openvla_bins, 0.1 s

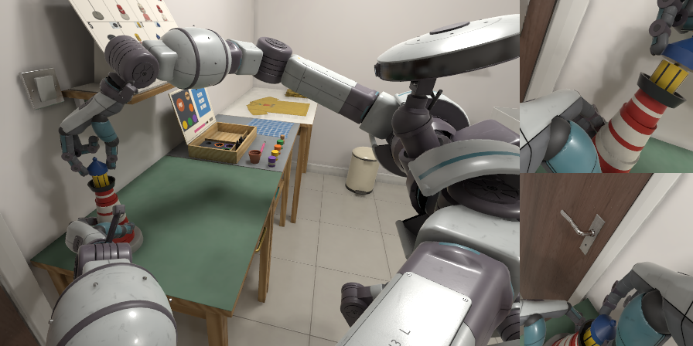R -380 -18 645, -3 87 49, -97 10 -23, 17, tips 11 33 153, 31 86 155, 9 55 87. L -388 140 723, 4 1 100, 100 8 -4, 65, tips 24 -15 153, 31 -98 154, 6 -103 154. Base. Camera 1359, 3 -87 -49

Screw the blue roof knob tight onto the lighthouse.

128 128 128 128 128 128 9 130 127 128 127 128 128 128 128 128 128 128 128 128 128 128 108 128 128 128 128 128 128 128 128 128 128 128 128
